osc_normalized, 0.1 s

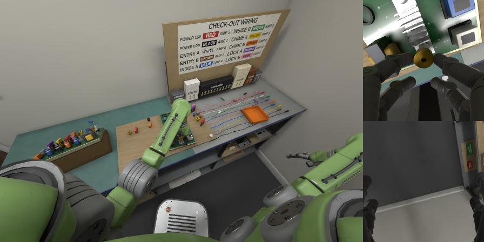R 319 -543 126, 0 0 -100, 98 20 0, 126, tips 18 -74 147, 18 74 147, -18 74 147, -18 -74 147. L 454 40 80, -9 0 -100, -2 -100 0, 22, tips 18 19 146, 18 -19 147, -18 -18 147, -18 18 146. Base. Camera 108 5 710, 62 6 -79, 9 -100 0

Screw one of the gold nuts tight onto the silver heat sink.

[0.000, 0.000, 0.000, 0.000, 0.000, 0.000, -1.00, 0.000, 0.000, 0.000, 0.000, 0.000, 0.000, 0.000, 0.000, 0.000, 0.000, 0.000, 0.000, 0.000, 0.003, 0.003, 0.001, 0.001, -0.053, 0.91, 0.000, 0.000, 0.000, 0.000, 0.000, 0.000, 0.000, 0.000, 0.000, 0.000, 0.000, 0.000, 0.000, 0.000, 0.000]
